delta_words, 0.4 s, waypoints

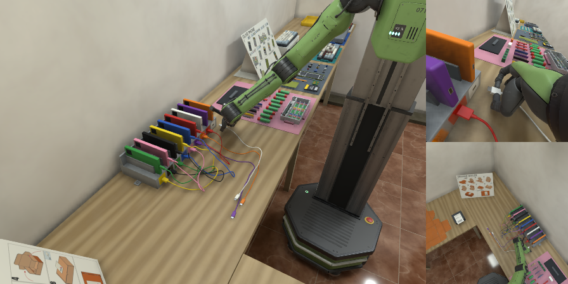R 34 772 1060, -32 93 19, 47 -2 88, 4, tips 18 33 107, 24 58 108, 7 46 61, -10 44 54. Base. Camera 789, -2 63 78, 100 2 0

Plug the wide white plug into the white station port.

R right 22 down 12 cw 1 tipleft 2 close 4t502510496i498489493m500499501r500500501 B500500500
